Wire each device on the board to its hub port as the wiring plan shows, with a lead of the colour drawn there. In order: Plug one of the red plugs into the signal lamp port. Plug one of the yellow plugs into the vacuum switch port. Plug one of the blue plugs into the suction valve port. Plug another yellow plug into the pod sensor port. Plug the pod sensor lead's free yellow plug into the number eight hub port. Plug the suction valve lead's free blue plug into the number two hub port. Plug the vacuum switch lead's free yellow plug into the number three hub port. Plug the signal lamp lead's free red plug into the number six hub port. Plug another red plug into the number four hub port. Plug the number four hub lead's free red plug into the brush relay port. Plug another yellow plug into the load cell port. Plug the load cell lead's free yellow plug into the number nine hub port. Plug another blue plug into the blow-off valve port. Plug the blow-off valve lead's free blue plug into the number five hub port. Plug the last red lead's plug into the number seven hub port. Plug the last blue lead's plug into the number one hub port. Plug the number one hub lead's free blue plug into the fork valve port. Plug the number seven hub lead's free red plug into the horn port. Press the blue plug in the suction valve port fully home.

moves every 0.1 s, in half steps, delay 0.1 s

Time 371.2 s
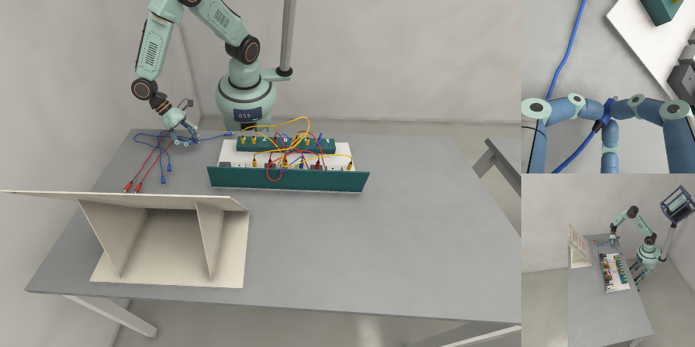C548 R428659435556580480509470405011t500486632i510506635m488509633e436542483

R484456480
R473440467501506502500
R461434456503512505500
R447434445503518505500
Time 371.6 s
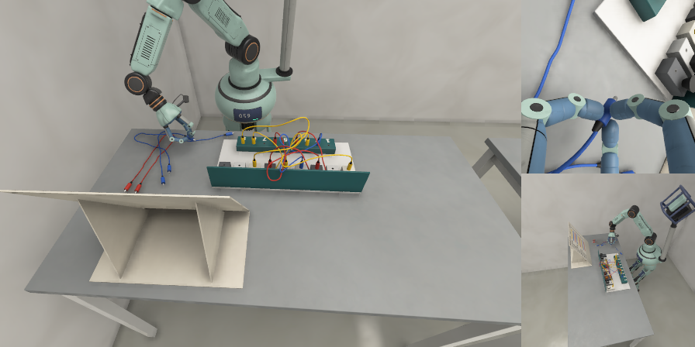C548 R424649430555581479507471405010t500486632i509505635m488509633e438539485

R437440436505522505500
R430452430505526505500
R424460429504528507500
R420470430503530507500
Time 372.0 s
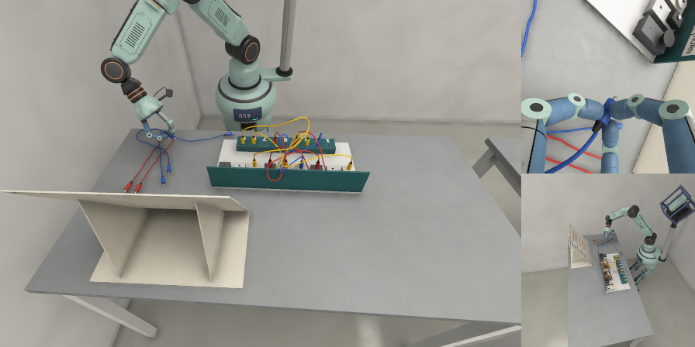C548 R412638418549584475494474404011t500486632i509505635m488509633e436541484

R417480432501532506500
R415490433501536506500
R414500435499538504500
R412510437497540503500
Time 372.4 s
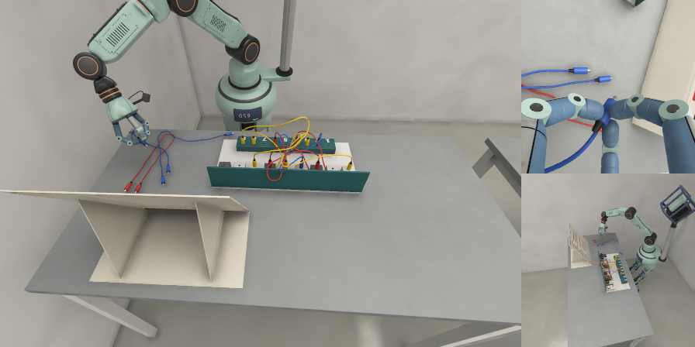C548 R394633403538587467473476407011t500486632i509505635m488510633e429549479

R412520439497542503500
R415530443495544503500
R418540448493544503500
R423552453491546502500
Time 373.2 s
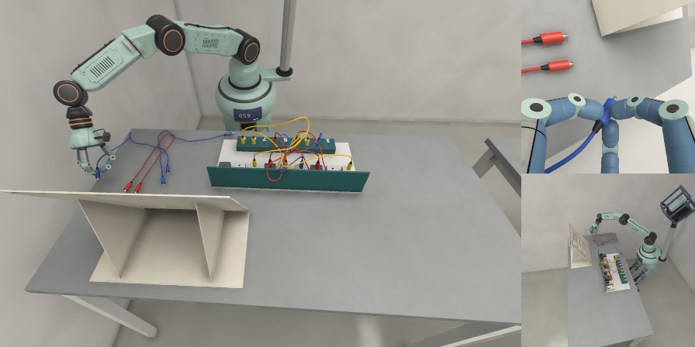C548 R357651379509583444421472446010t500486632i509505635m488510633e413579471

R480576489494516501500
R491560494496508501500i502502503
R497542497
R500522500i503503503
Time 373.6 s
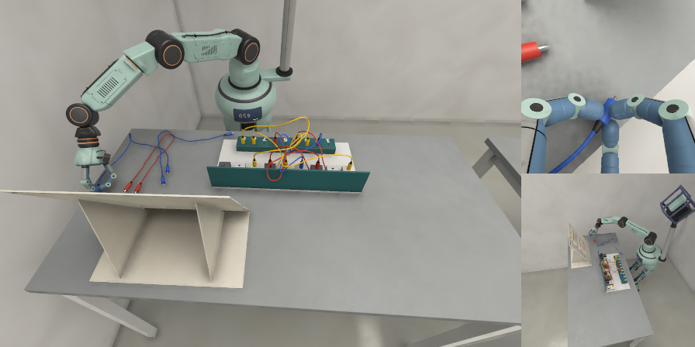C548 R353665377503580441415471456011t500486632i510505635m488510633e412586470

Ri503503503
hold
Ri502500502
Rt500503498i501499501m503495497
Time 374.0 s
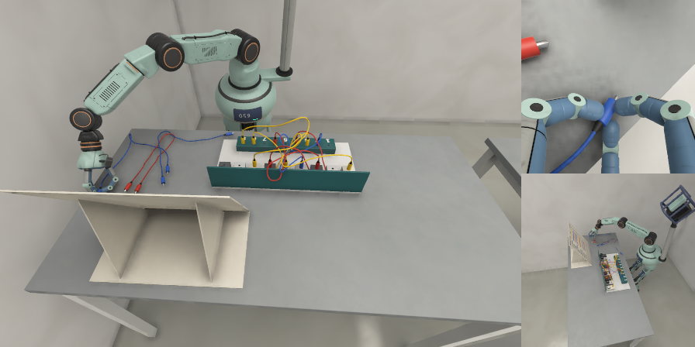C548 R353667377503580440415470456014t500486632i513509639m489510632e411587469

R500500502502498500500t500501499i499500500m501498499
Rt500499500i500501499m499501500
R500498500t500497500i502502498m497502500
R500494500t500495500i505503499m495503500
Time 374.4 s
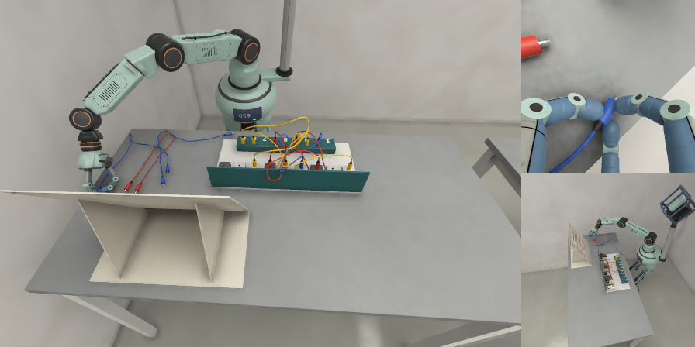C548 R353667377503581441416470455015t500486632i514509639m488510632e411587469

R500482500t500491500i510505496m492503500
R500468500t500494500i507503495m494501500
R500454500i503501496m496499500
R500448500
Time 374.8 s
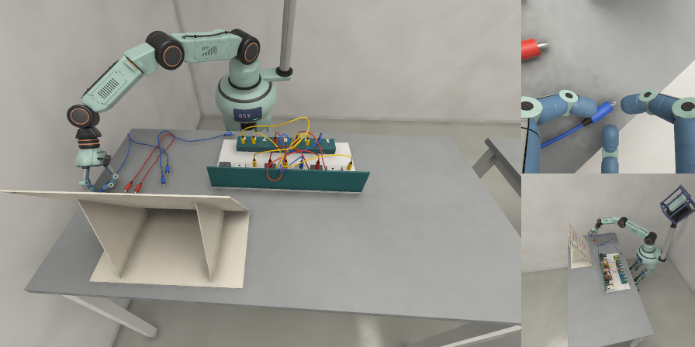C548 R353664377503581441416470455030t500478632i521512635m482513632e412585470

R500464500i499499499
R500488500i499499499
hold
hold
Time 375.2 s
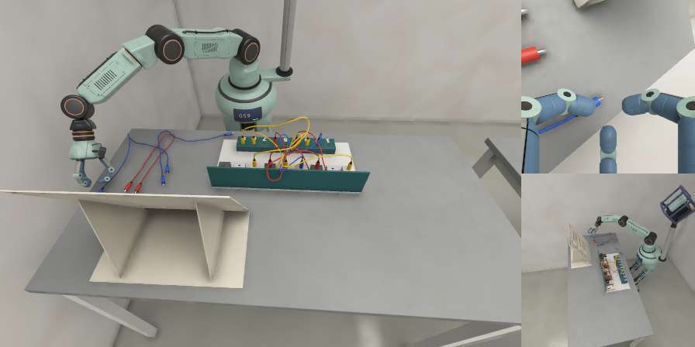C548 R353656377503581441416470455030t500477632i521512633m480512632e412581470

R511484507500496500500i499499499
R525468514498492500500t500502499i496498498m504498498
R543464526499490498500t500500501i499500500m501500500
R560470534499490498500t500503499i496498498m504497498
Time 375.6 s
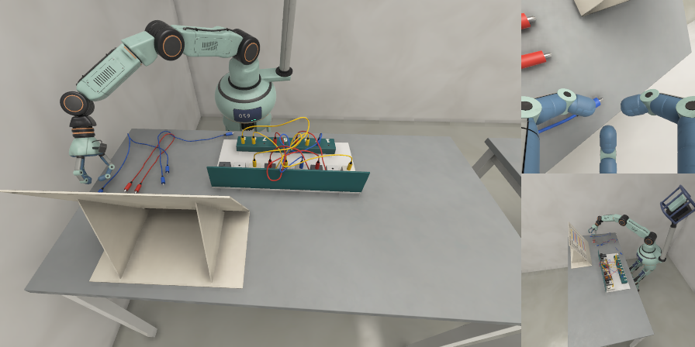C548 R356653378505580441417470453029t500478632i519511632m481511632e414576471

R573476541499488498500t500499501i500500501m499500501
R582482546500486498500t500502499i496498499m503498499
R587488549500488498500t500500501i501501501m499501501
R589492549500488498500m499501501
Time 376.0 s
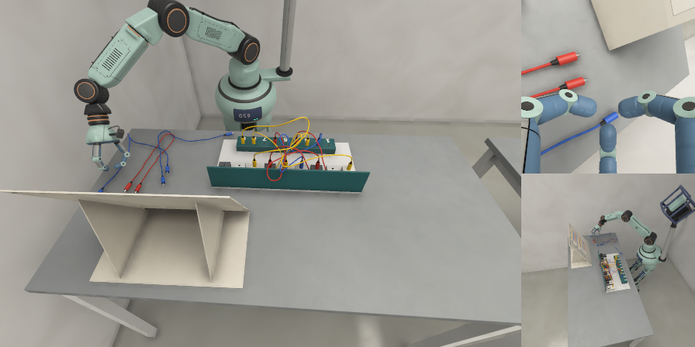C548 R373647388511579440421470446023t500479632i516510632m483509631e425554477

R591500550502488500500
R592508548502490500500
R585522540504492501500
R569532530504492501500
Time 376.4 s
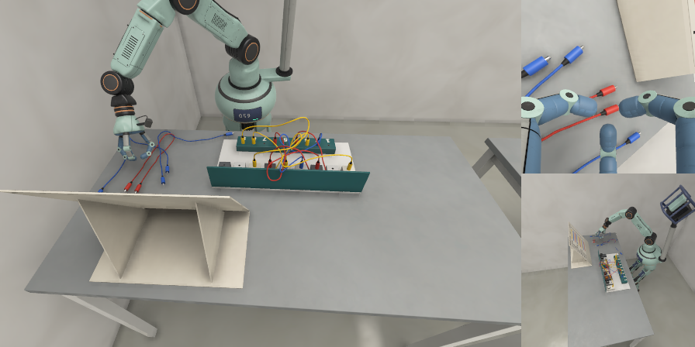C548 R390647398514579441425469441026t500479633i518511632m482510632e433545481

R545540517
R526540504
R510526500502498499500
hold
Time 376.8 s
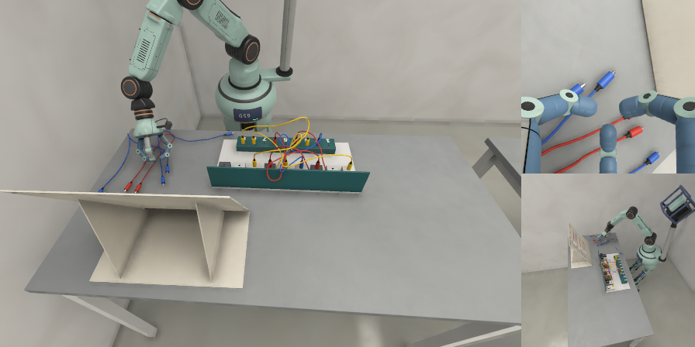C548 R401655402515580442427470439026t500479633i518511632m482511632e436543480

R500500500
hold
R501502496
R506512481500496500500
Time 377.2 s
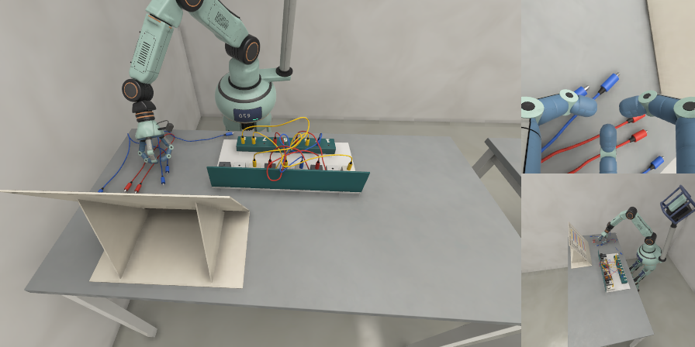C548 R402656402516581443428471438026t500479633i518511632m482511632e436544479

R512524466500492500500
R513530460500492500500
R513530462498492500500
R511532470
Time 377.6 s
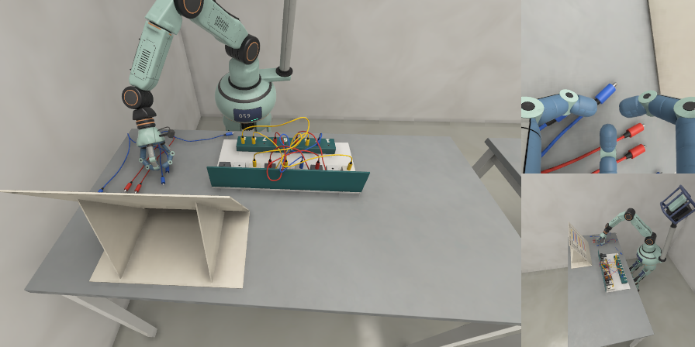C548 R404661395519581444431471434026t500479633i518511632m482511632e434551474

R506534481500498502500
R503530488
R501524494
R500518500
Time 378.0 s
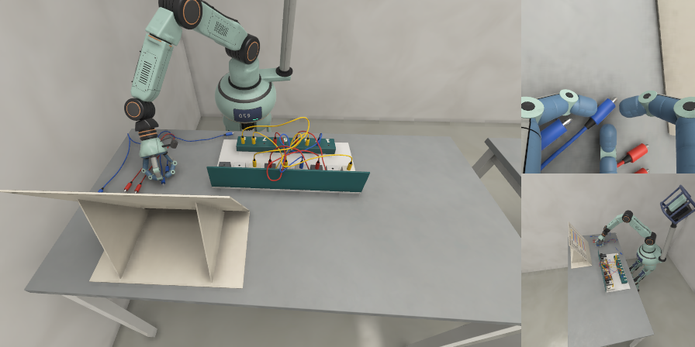C548 R405668391520580444432470433026t500479633i518511632m482511632e433555470

R500514502
hold
R498512500t500497501
hold
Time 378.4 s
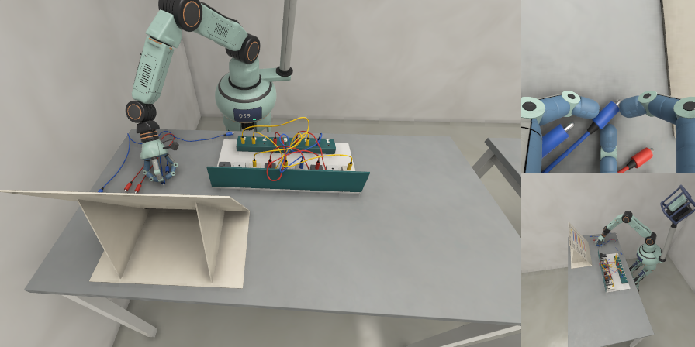C548 R406669391520581444432471433024t500481631i518511632m482511632e433556470

Rt500496502m499499500
Rt500503502i496497500m503497500
hold
Rt500504501m504497500
Rt500504500i496498500m504497500
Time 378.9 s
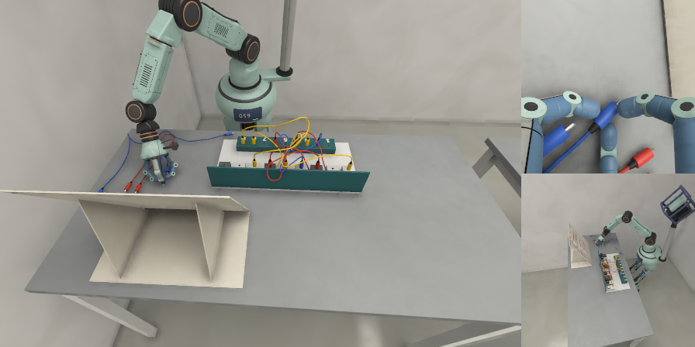C548 R406669391520581445432471433018t500484632i515509632m485509632e433556470

Ri496498500m504497500
Rt500498501i496498500m499500500
Rt500499500i499499499m501498499
Rt500503498i496497497m504496496
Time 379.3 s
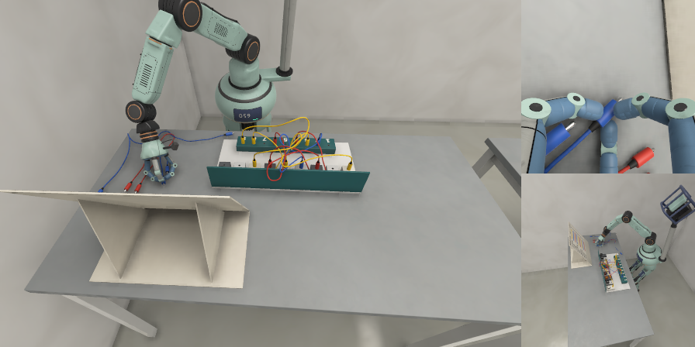C548 R406669391520581444432471433014t500485632i513507633m487509633e433556470

hold
R499508498t500503499i496498498m504497497
R499502498m505496497
R499494498
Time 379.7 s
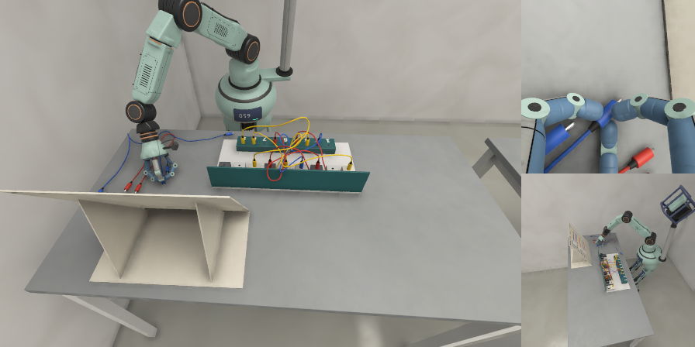C548 R406669391520581444432471433012t500485632i511506631m487508632e433556470

R499480498t500505498i497499499m506495496
R500466500t500506497i497499499m507494495
R500456502t500505497i499500500m505494496
R500454500i500500501
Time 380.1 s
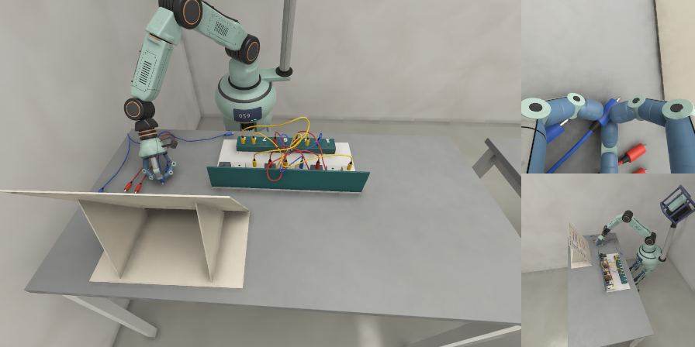C548 R405664391520580444432470433010t500486632i509505630m488509633e435552472

R500470500
Rm505493495
hold
hold
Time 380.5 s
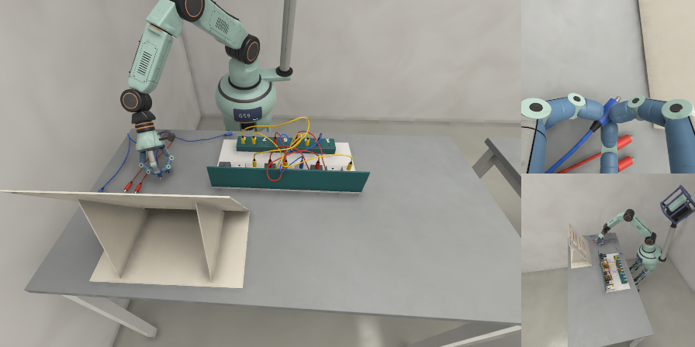C548 R405659391520580444432470433010t500486632i509505630m488508633e436550474

hold
Ri506503504
Rt500505497i502501503
Ri499500502
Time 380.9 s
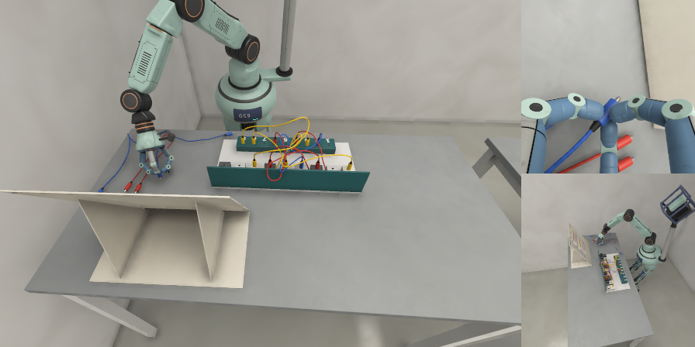C548 R405659391520580444432470433012t500486632i511506632m488508633e436550474

hold
Ri497498501
Ri497498501
hold
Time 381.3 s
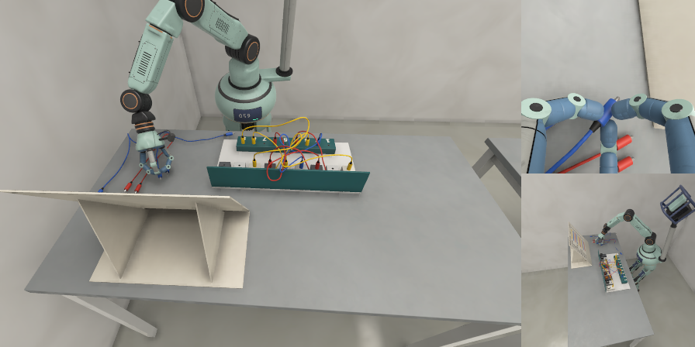C548 R405659391520580444432470433012t500486632i511506634m487508633e436550474

hold
hold
hold
hold
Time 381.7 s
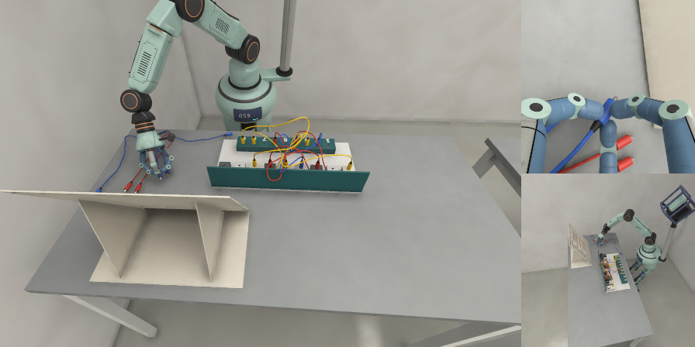C548 R405659391520580444432470433011t500486632i510506636m487508633e436550474

hold
hold
R509476506i503502504
R520452513500498500500i504503504
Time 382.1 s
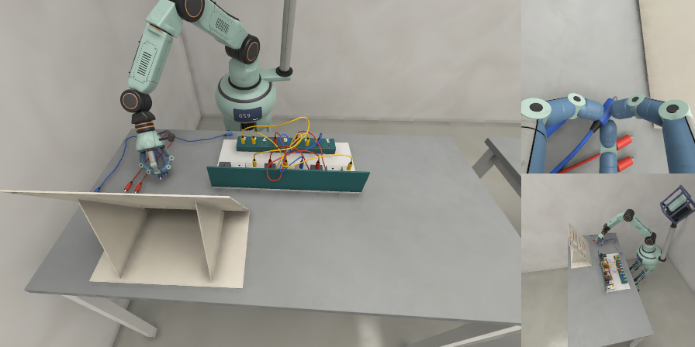C548 R405659391520580444432470433011t500486632i510506636m487508633e436550474

R535440518508484502500i506503504
R546442521517470506500i506504504
R555446519522456511500
R561454518525450516500i501501502
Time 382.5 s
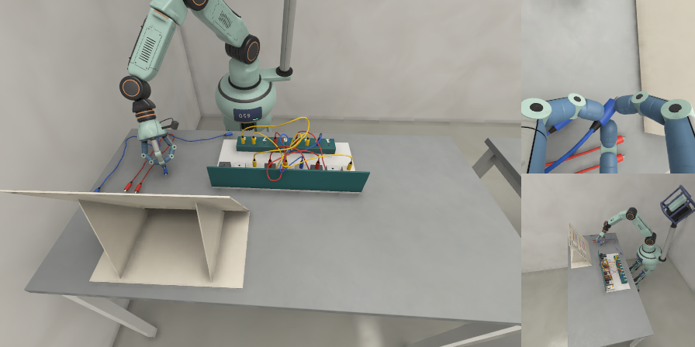C548 R412648395524584451441472424015t500486632i515509640m487508633e441542478

R566460517528446519500
R566466515528446523500
R569472512527444527500
R572476508524444528500
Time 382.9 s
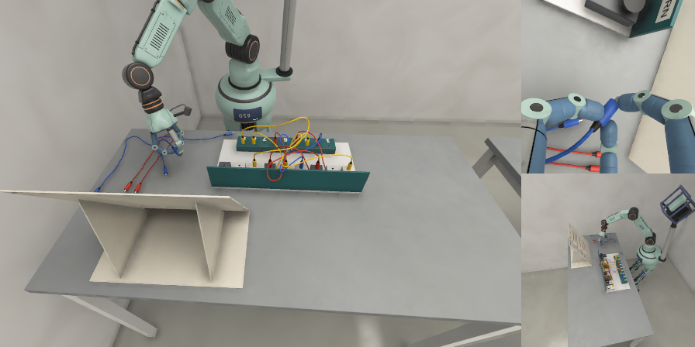C548 R426639400525594477478483404016t500486632i517510642m488508633e450538478

R574480507521446532500
R577482505517446533500
R577488503512446536500
R577492503510448537500
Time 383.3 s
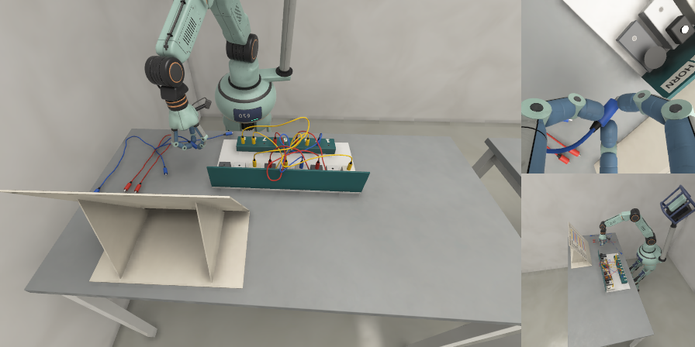C548 R441635402507600499521498402016t500486632i517510642m488508633e461536478

R580498502506448538500
R580502500499448539500
R581512498495448538500
R579522496492452535500
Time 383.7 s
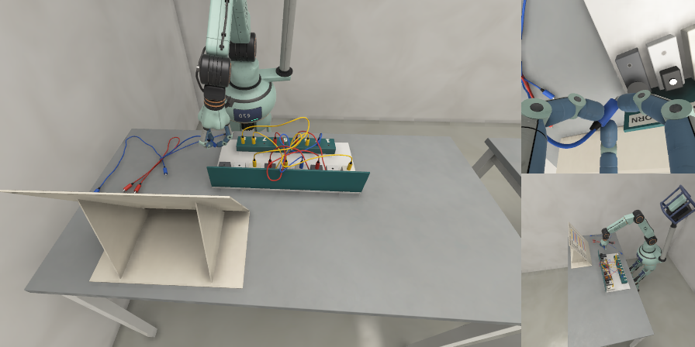C548 R457634403478597499556512418016t500487632i517510642m487508633e474533480

R571538494492464527500
R561554492492476517500
R538558494496488507500
R521556497
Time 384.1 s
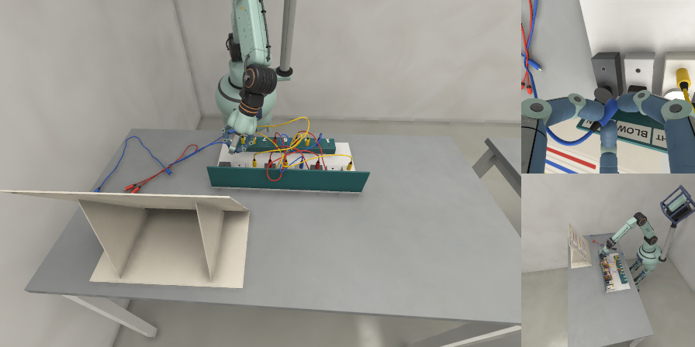C548 R472642401460591485573521435016t500487632i517510642m487508633e483534479

R508534500
R502510500500500500500
hold
hold
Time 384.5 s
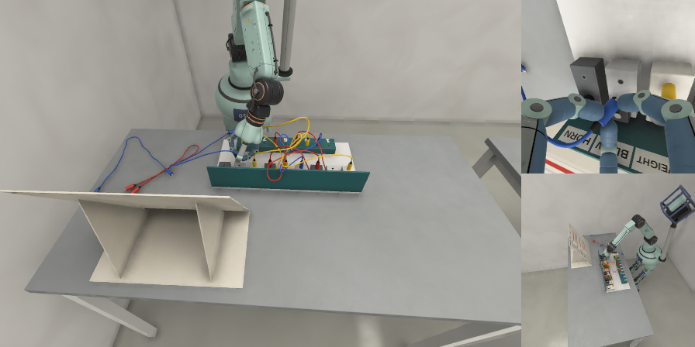C548 R475649401459590484574522436016t500487632i517510642m487508633e485537475

R494508501499502496500
R489516504498502491500
R488520506496502489500
R489520504496502491500
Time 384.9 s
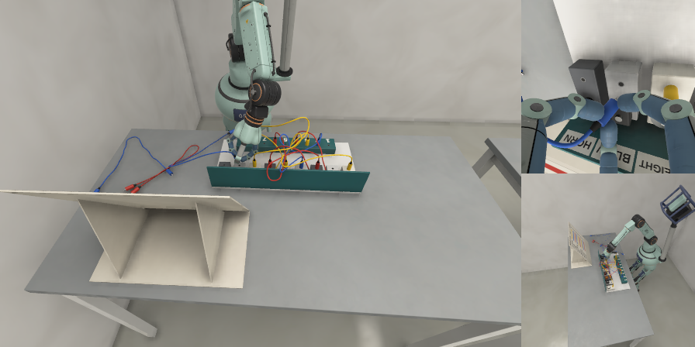C548 R474651401462591484574519435016t500487632i517510642m487508633e484537475

R493518503497502493500
R498512501
R500510502
R504510501
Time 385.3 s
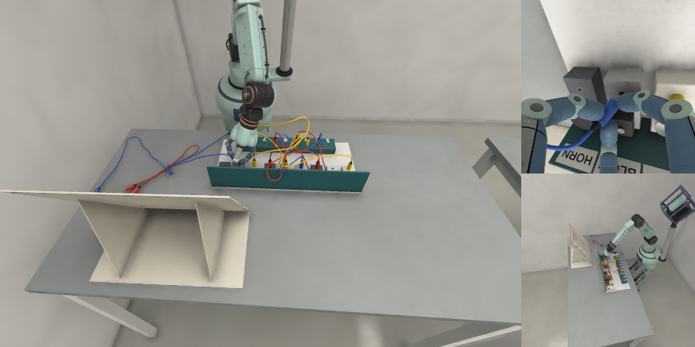C548 R472655401466593483574514434016t500486632i517510642m487508633e483538475

R512504503503500497500
R515500506504500493500i497498499
R515500506504500491500
R513502505505500489500i498499499
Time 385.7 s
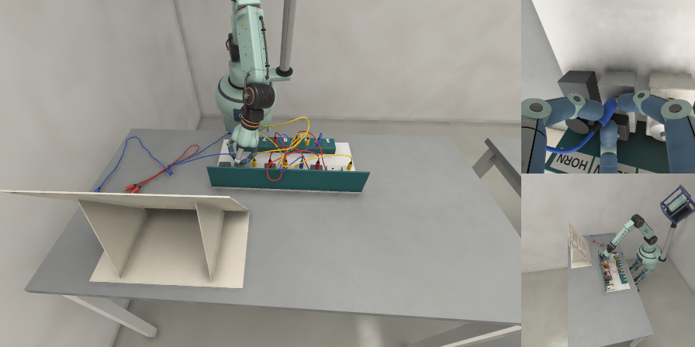C548 R474656402469594484574514434016t500486632i516510642m487508633e483538475

R507502504505500487500
R502502500505500487500
R500502498504500491500i501500500
hold
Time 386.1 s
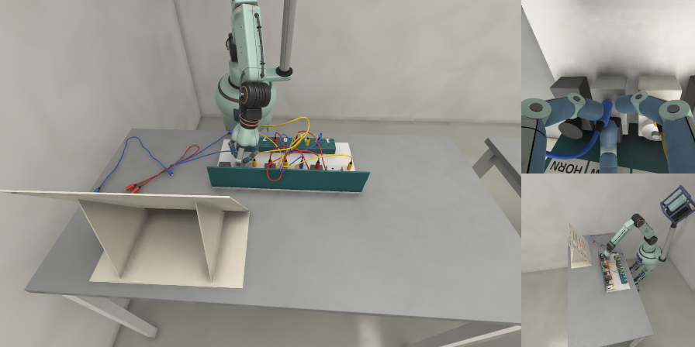C548 R476656403477596487575509434015t500486632i514509641m487508633e482537475

hold
hold
hold
R500506500
R500508500
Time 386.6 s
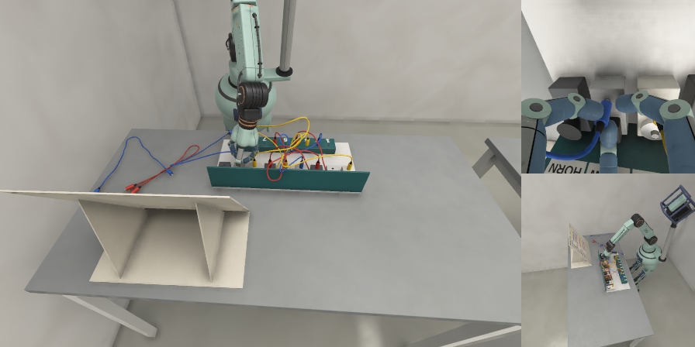C548 R476656403479597488575509434015t500486632i515509641m487508633e481538475

R500510500
R500512500
R500512500
hold
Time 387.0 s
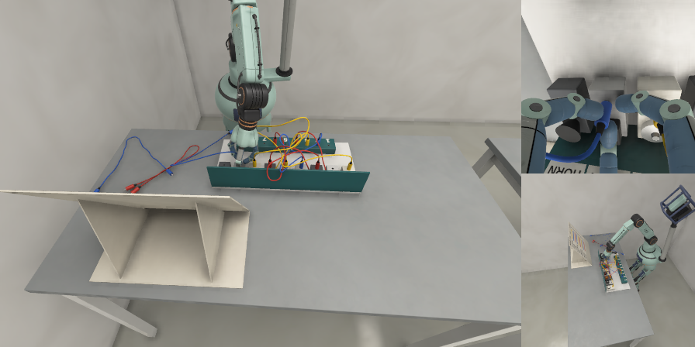C548 R476657403478597488575509434015t500486632i515509641m487508632e481538474

hold
hold
R500502500t500504498m504495497
R500498500500500498500t500501499m502498499
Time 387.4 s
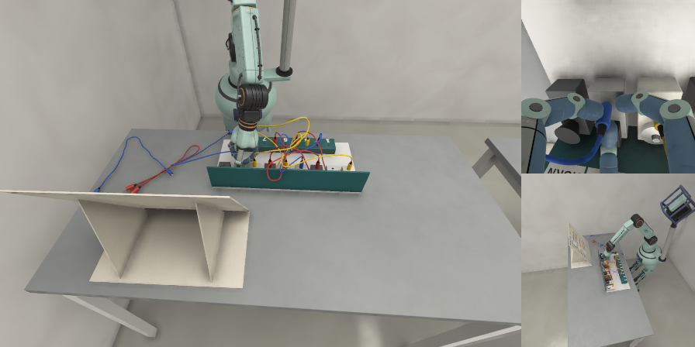C548 R476657403479597488575509434015t500486632i515509641m488508631e481538474

R498490500503500495500t500499500i501501500m499500500
R496482499506500491500t500497500i503502500m497502500
R496474499509500490500t500495500i505503499m495502500
R498472500508502492500t500494500i507504495m494503500
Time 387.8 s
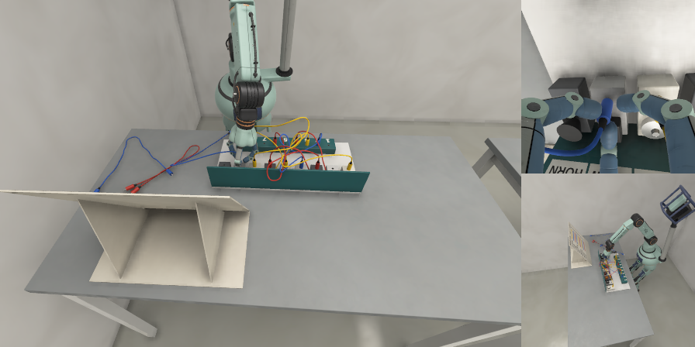C548 R476654403484598492575507435021t500483632i518510641m485510632e480537475

R498482500t500498500i502501493m498500500
R500494498500500498500t500501500i499499494
Ri497498496m502499500
R500500500m501499501
